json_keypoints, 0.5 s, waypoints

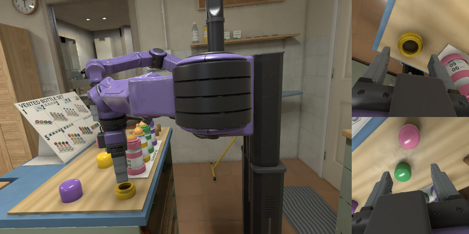R 559 -79 161, 0 0 -100, -41 -91 0, 72. L 349 293 84, -1 0 -100, 33 -95 0, 71. Base. Camera 137 784 344, 10 -97 -23, -99 -8 -8
{"right": {"points": [558.9, -80.0, 281.3, 578.3, -37.6, 161.5, 540.1, -121.4, 161.0]}, "left": {"points": [350.4, 293.3, 204.0, 364.4, 249.9, 83.9, 334.5, 336.4, 84.0]}, "base": [0.0, 0.0, 0.000]}

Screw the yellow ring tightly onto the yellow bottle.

{"right": {"points": [558.9, -80.3, 280.9, 578.2, -38.0, 161.1, 540.1, -121.7, 160.7]}, "left": {"points": [348.2, 292.0, 172.1, 363.2, 249.0, 52.0, 332.9, 335.3, 52.2]}, "base": [-0.1, 0.0, 0.000]}
